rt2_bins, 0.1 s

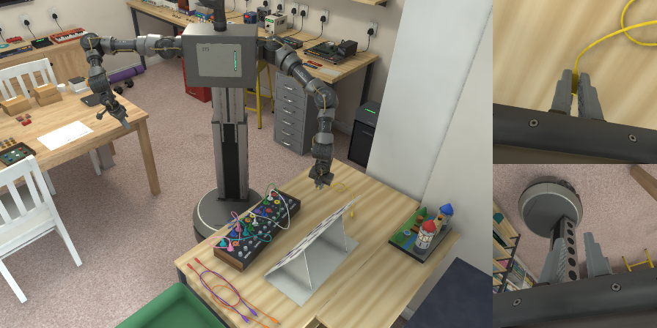R 218 -509 1037, -24 20 -95, -62 -79 -1, 24. L 424 512 850, -29 2 -96, 42 90 -11, 10. Base. Camera 1872 293 2115, -78 -8 -62, -9 100 -2

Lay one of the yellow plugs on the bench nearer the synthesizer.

0 128 128 128 128 128 128 200 131 126 126 128 131 130 255 128 128 128
